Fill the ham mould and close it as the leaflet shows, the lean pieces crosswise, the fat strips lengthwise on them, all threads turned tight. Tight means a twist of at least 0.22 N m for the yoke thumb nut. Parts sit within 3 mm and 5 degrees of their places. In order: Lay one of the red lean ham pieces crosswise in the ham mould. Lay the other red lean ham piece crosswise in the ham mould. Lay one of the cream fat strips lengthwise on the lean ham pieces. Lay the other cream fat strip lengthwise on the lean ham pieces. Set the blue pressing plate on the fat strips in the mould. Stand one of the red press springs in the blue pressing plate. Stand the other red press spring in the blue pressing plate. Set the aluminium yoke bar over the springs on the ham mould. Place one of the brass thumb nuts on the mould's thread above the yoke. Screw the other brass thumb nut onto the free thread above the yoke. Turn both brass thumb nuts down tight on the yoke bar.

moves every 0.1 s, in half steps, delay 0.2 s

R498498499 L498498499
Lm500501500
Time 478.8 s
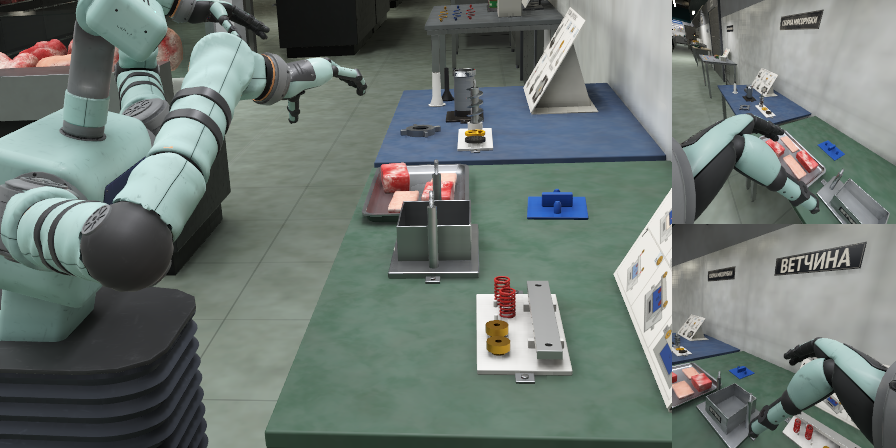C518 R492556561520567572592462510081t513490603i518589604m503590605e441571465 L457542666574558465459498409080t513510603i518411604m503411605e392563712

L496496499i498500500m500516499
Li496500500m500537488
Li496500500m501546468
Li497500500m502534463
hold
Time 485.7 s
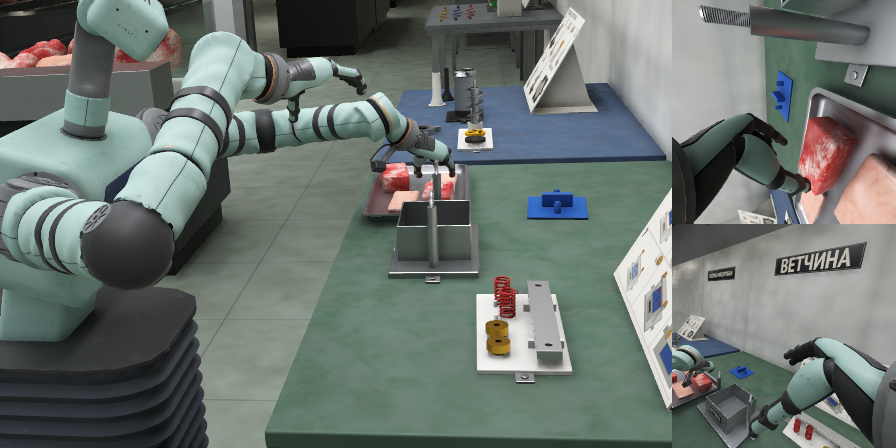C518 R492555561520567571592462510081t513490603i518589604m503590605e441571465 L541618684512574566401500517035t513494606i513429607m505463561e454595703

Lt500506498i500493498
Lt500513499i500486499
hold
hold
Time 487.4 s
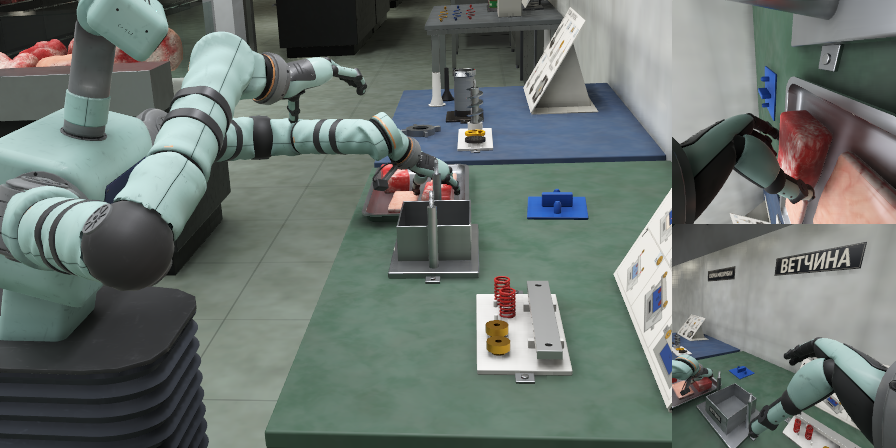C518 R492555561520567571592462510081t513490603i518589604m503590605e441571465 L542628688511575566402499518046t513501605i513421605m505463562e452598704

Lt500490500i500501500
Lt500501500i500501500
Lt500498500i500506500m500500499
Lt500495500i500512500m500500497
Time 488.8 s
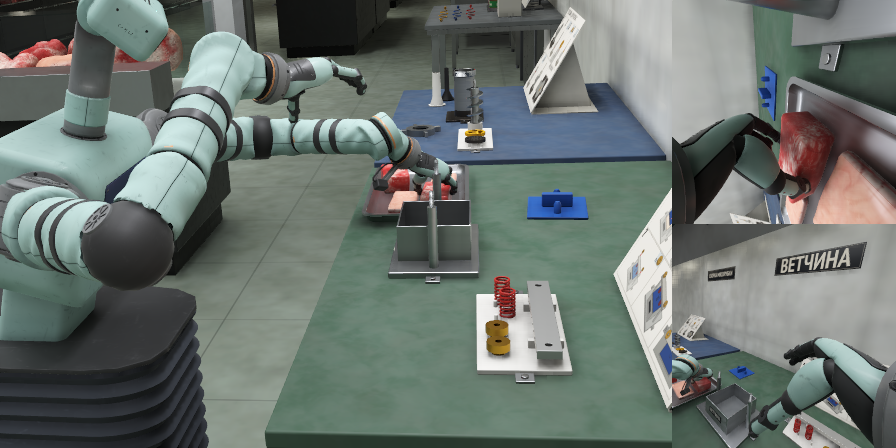C518 R492555561520567571592462510081t513490603i518589604m503590605e441571465 L542628688511575566402499518035t513494605i513430605m505463555e452598704

L485438490502508501500m500499499
L468442477504518501500
L453452466506530502500
L446460461507534505500
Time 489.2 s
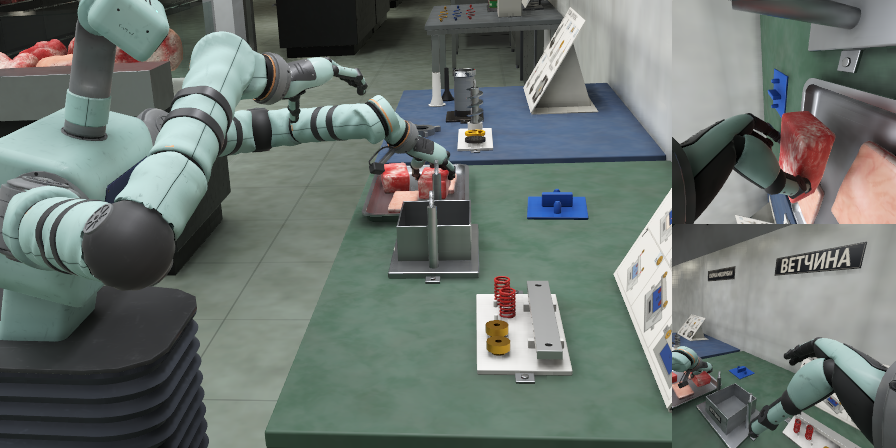C518 R492555561520567571592462510081t513490603i518589604m503590605e441571465 L541619687513574565402499521035t513494605i513430605m505463553e451593705

L449462460506536507500
L453464459506536507500
L457464461507536505500
L461464460505536504500
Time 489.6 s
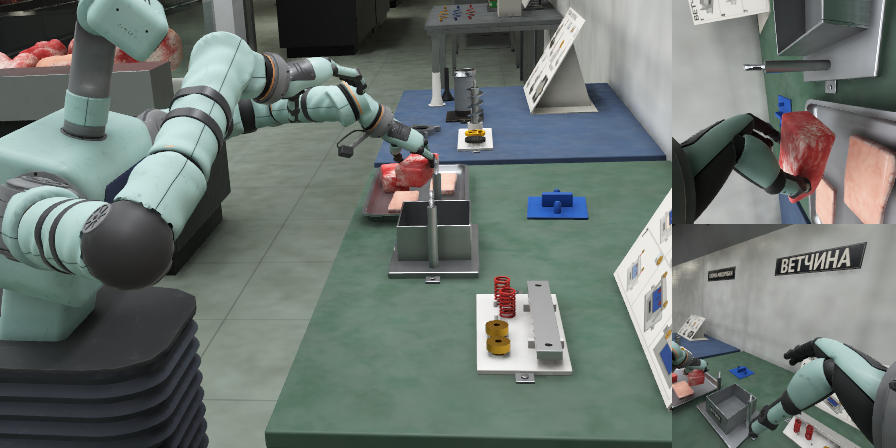C518 R492555561520567571592462510081t513490603i518589604m503590605e441571465 L531610679528572564411495545035t513494605i513430605m505462553e443584710

L465464457504534506500
L471464457506534507500
L477462457507536505500
L484462458505536504500
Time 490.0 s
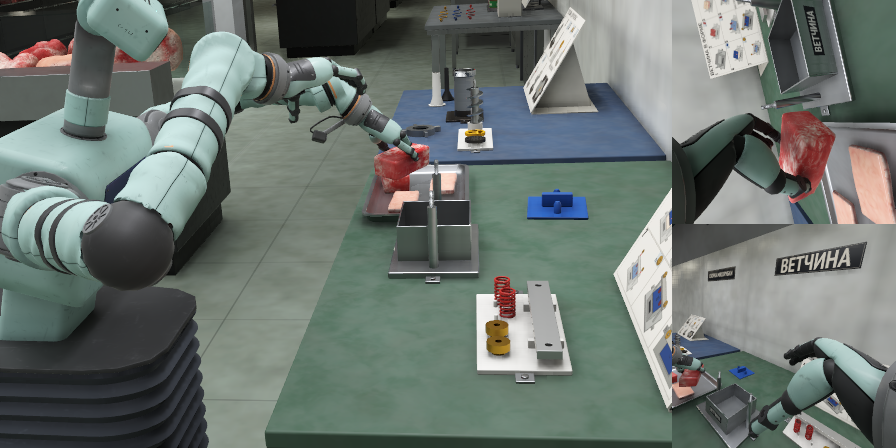C518 R492555561520567572592462510081t513490603i518589604m503590605e441571465 L523603670542570558426489566035t514494605i513430605m505462553e437574712

L488462457504536506500
L493464455504536506500
L500464455505536504500
L508464454507536505500
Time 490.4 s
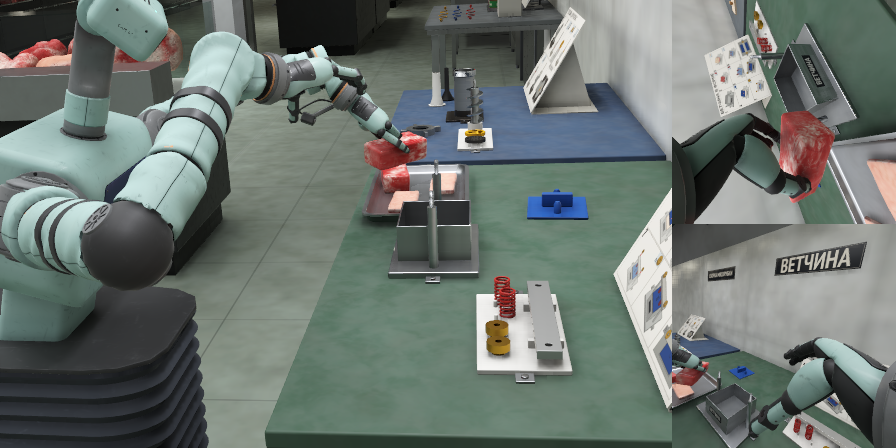C518 R492555561520567571592462510081t513490603i518589604m503590605e441571465 L520595660554569548448483584035t514494605i513430605m505462553e437572712

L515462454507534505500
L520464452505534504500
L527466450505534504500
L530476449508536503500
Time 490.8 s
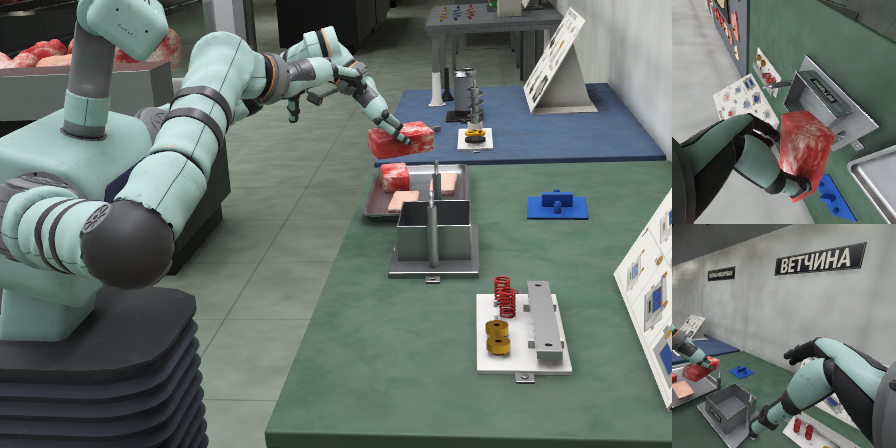C518 R492556561520567571592462510081t513490603i518589604m503590605e441571465 L523588649562570535473477594035t514494605i513430605m505462553e448576708

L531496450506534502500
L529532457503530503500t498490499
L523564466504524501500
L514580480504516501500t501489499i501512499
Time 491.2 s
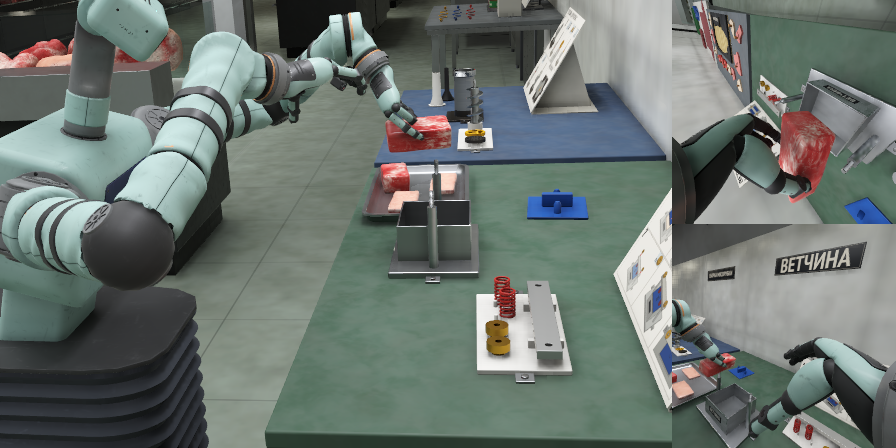C518 R492556561520567571592462510081t513490603i518589604m503590605e441571465 L530584638568571520500472596035t514494605i513430605m505462553e461580698

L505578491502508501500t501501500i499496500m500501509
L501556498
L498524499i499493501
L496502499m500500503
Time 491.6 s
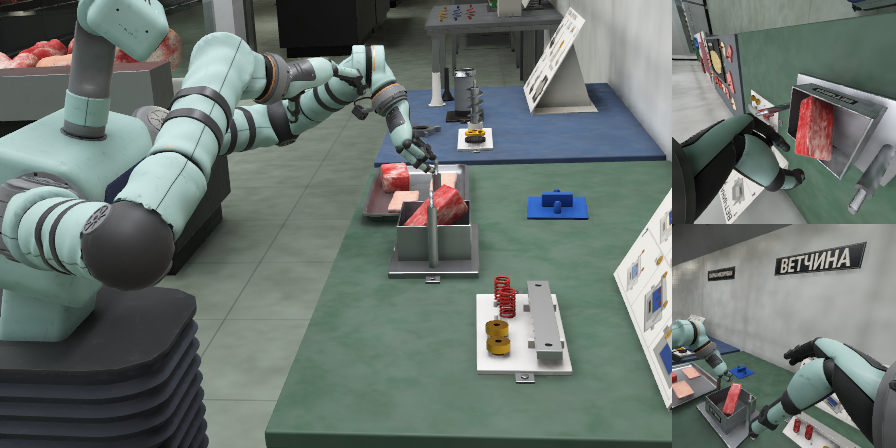C518 R492556561520567571592462510081t513490603i518589604m503590605e441571465 L534599632569572513513470595018t513483604i514442604m505462553e464590695

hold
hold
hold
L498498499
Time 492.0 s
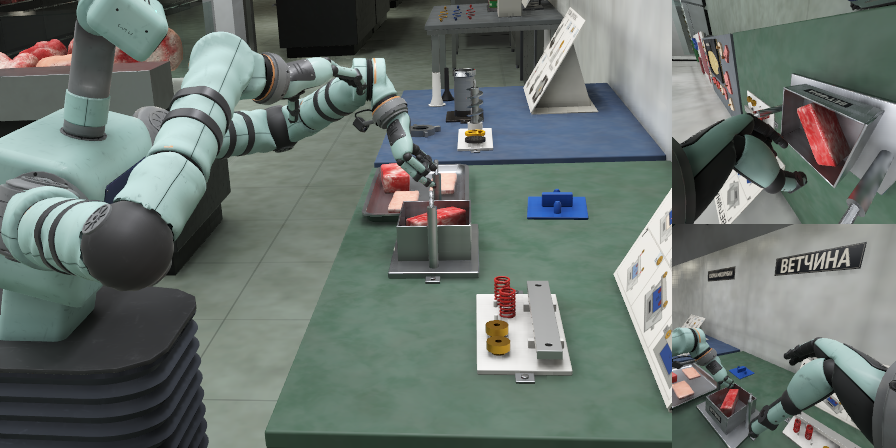C518 R492556561520567572592462510081t513490603i518589604m503590605e441571465 L534604632569571513513470595025t513487604i513434606m505464562e463592696

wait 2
L498500499497494501500t500503501i500497500
L497504497496488500500t500508501i500492500
L496508492493480502500t500507500
L498510493492474504500
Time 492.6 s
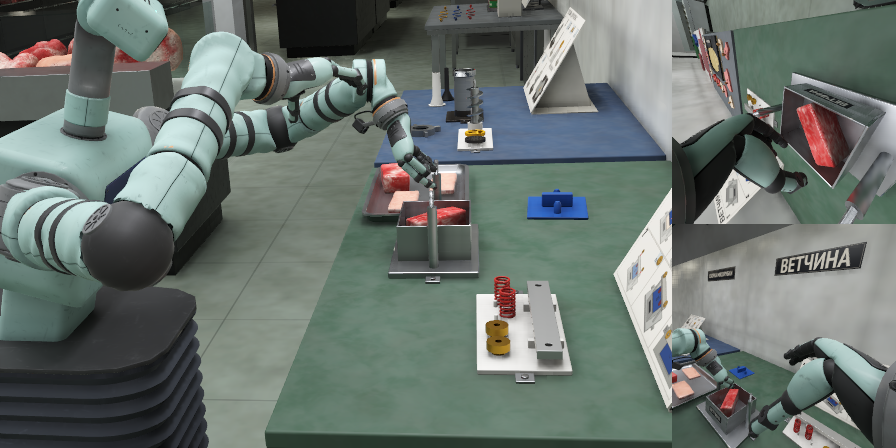C518 R492555561520567572592462510081t513490603i518589604m503590605e441571465 L534605632568572514510472595028t513489605i513433606m505464562e463593696

L498510493490472503500
L497512490490472503500
L497512490490472503500
L496512492491472501500
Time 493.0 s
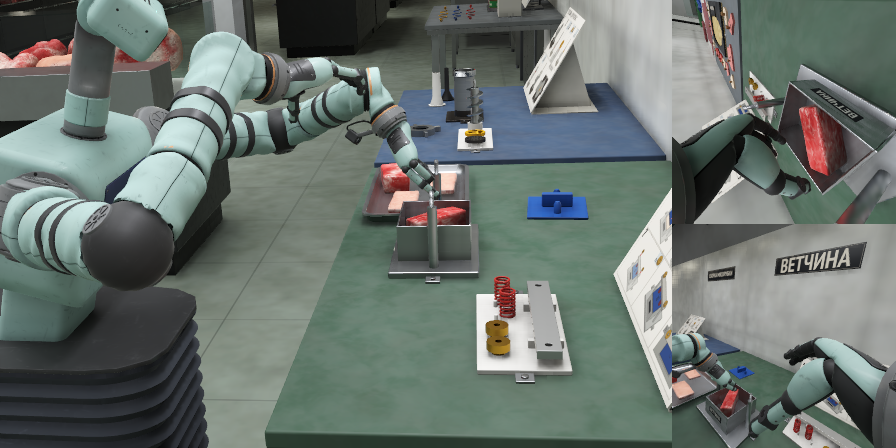C518 R492555561520567572592462510081t513490603i518589604m503590605e441571465 L534608630563575522492478597037t513495604i513427606m505464562e463594695

L496512492490474503500
L498512493492474504500
L498512493492472504500
L498512493490472503500
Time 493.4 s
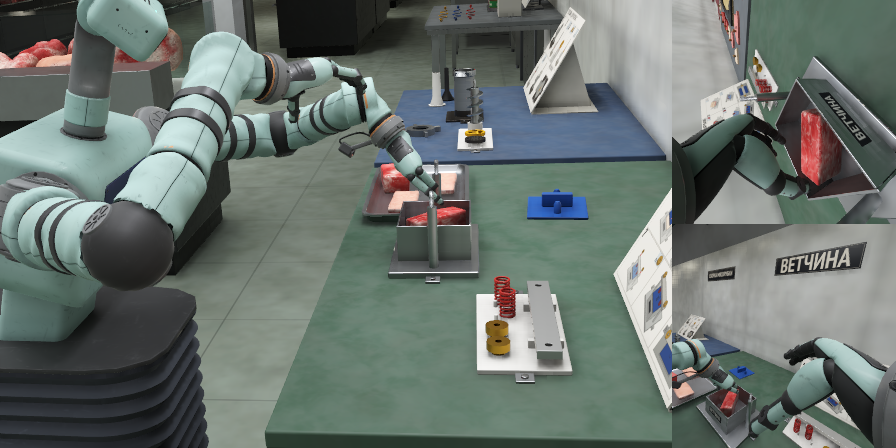C518 R492555561520567571592462510081t513490603i518589604m503590605e441571465 L534612629555578530472484595037t513495604i513426606m505464562e464595694

L496512492490472503500
L498512493493474502500
L501520496496482500500
L504528501496490500500
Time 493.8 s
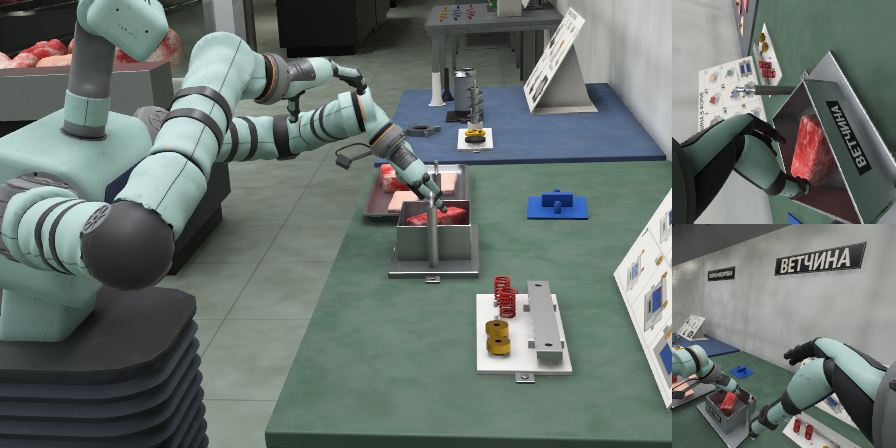C518 R492555561520567571592462510081t513490603i518589604m503590605e441571465 L534615628546581535452489587037t513495604i513426606m505464562e466596692

L502528505497494501500
L502524505
L501512503
hold
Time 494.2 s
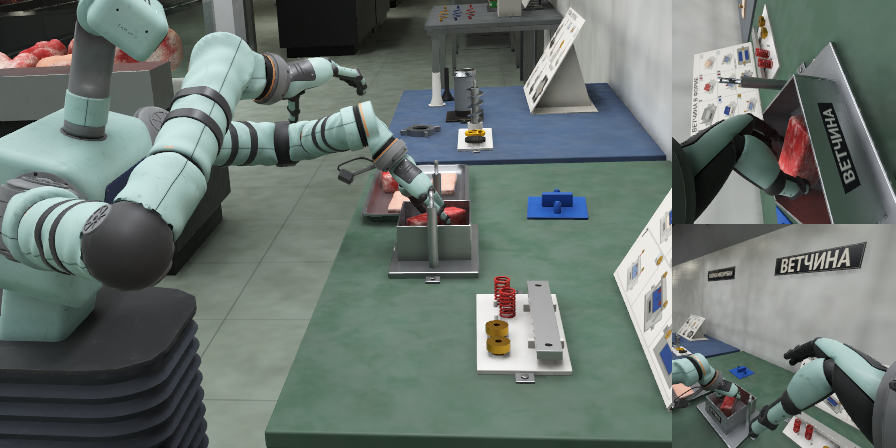C518 R492556561520567572592462510081t513490603i518589604m503590605e441571465 L535622628543583537445491583037t513495604i513426606m505464562e466599691

hold
Lt500496500i500502500
Lt500491500i500507500
Lt500487500i500511500
Lt500489500i500511500
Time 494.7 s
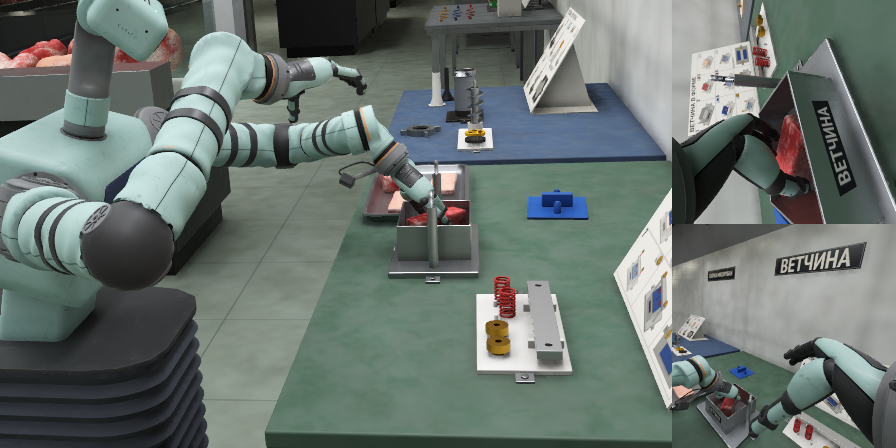C518 R492555561520567572592462510081t513490603i518589604m503590605e441571465 L535623628543583537446491583034t513493604i513428606m505464562e465600691

Lt500501500i500501500
Lt500499499i501504499m500500499
Lt500494499i501508499m500500497
Lt501491499i501509499
Lt501488498i501511498m500500497
Lt501488498i501511498m500500497
